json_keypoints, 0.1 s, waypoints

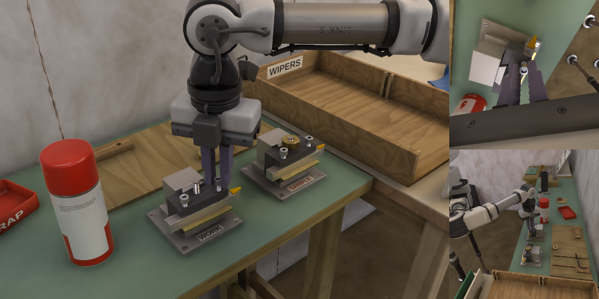R 643 -116 891, 0 0 -100, -91 -41 0, 12. Base. Camera 291 246 1267, 57 -61 -55, -74 -67 -2
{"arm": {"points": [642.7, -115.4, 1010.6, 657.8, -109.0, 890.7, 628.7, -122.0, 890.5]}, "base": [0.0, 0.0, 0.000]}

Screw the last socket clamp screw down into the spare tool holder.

{"arm": {"points": [642.0, -116.2, 1009.8, 653.1, -119.6, 889.9, 633.7, -113.4, 889.7]}, "base": [-0.2, -0.1, 0.000]}
